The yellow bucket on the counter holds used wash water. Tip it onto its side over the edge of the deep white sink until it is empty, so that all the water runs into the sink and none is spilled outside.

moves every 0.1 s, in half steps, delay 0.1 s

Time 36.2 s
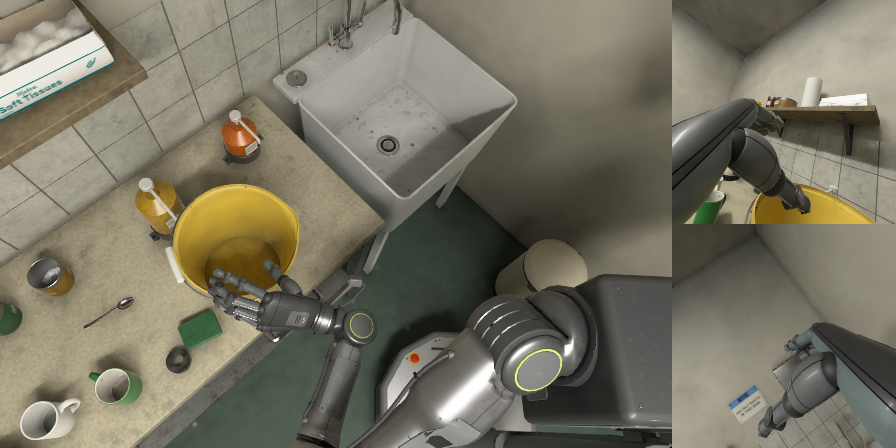C567 R629591429400507505502460592114t518487647i525624648m505625649r485625645l467623622e706679384 L468728319428522566559570540114t518513647i525376648m504375649r485375644l468381624e499719215

hold
hold
hold
hold
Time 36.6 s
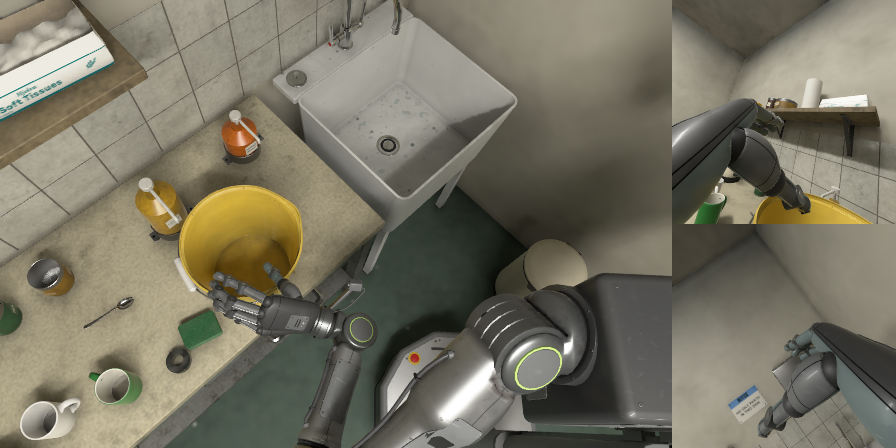C567 R629592429400507505502461592114t518487647i525624648m505625649r485625645l467623622e706679384 L467728318428522566559570540114t518513647i525376648m504375649r485375644l468381624e499718214

hold
L492496497500502503500t500493501i500502500m500502500r500502500l499503502
L477496497499506507500t500491501i500505501m500505500r500506500
L449494494498512513500i500505501m500505500
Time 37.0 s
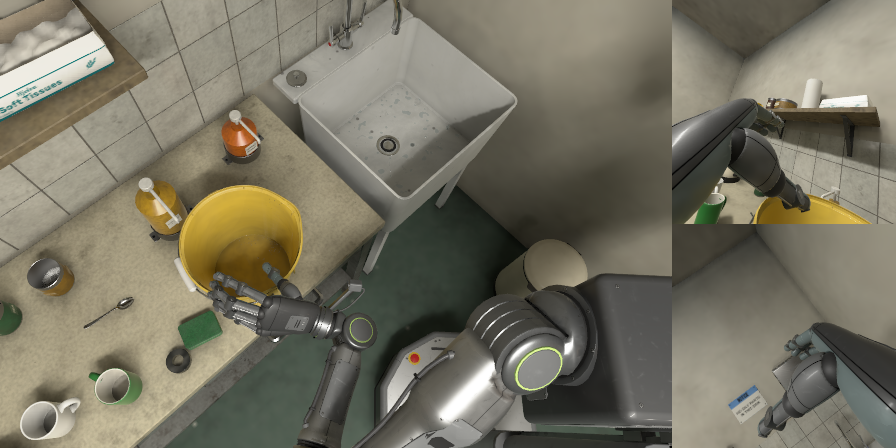C567 R629591429400507505502461592114t518487647i525624648m505625649r485625645l467623622e706679384 L466728318429521567558571540111t518507648i525379649m505378649r485377644l467383626e498716214

L422494492496520518500i500506500m500505500r500506500
L394494492494526523500t499498500i500501500m500501500r500504500
L376496490491532525500t500494501i500502500m500501500
L364498490490534524500t500500501m500503500
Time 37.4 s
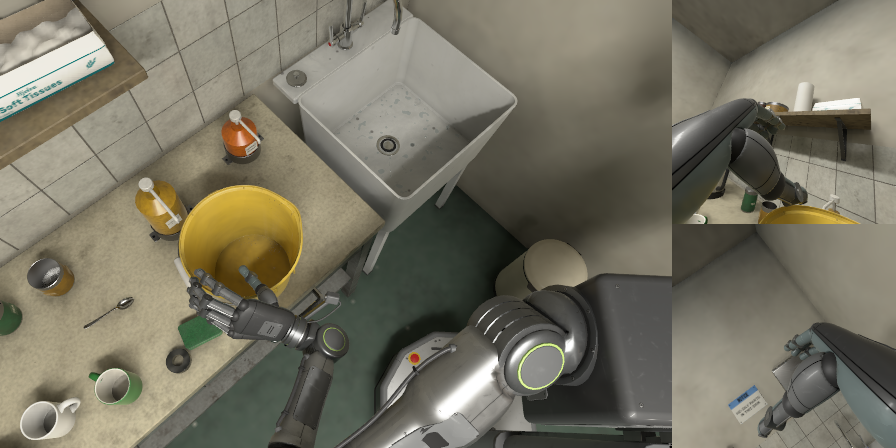C567 R629591429400507505502460592114t518487647i525624648m505625649r485625645l467623622e706679384 L455728318434516574555577532104t518504648i525383649m505381649r485383644l467384626e490703215

L362502487488536522500t500502500i500502500
L360508483484536518500
L363514477481538515500
L373524473477538508500
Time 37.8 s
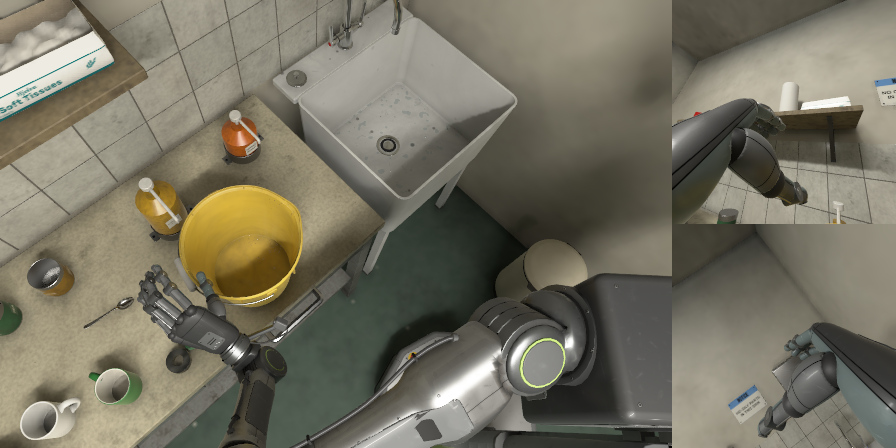C567 R629592429400507505502461592114t518487647i525624648m505625649r485625645l467623622e707679384 L431729316452515586550586513102t518504648i525385649m505384649r485384644l467384626e478681223

L387534470472538502500
L407546468468534495500
L427556468466532491500
L449568471463528485500
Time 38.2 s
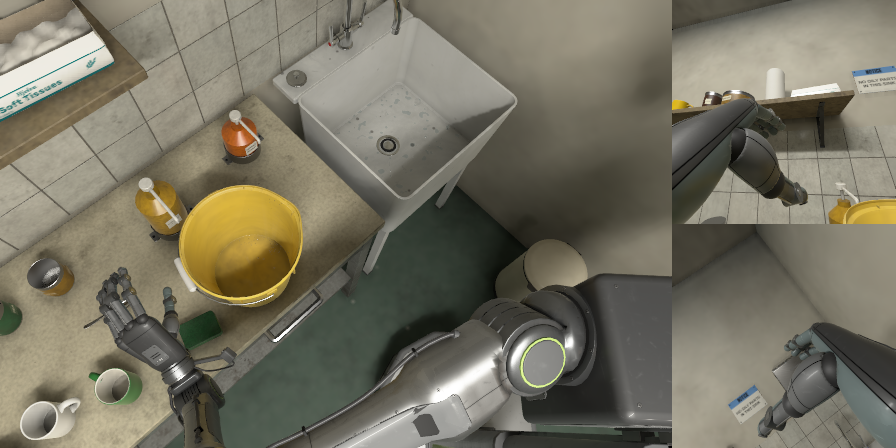C567 R629591429400507505502460592114t518487647i525624648m505625649r485625645l467623622e707679384 L415736313471529591550586489102t518504648i525385649m505384649r485384644l467384626e477679225

L466574471461526483500
L482580476461524480500
L492582477459522478500
L503584480459520478500
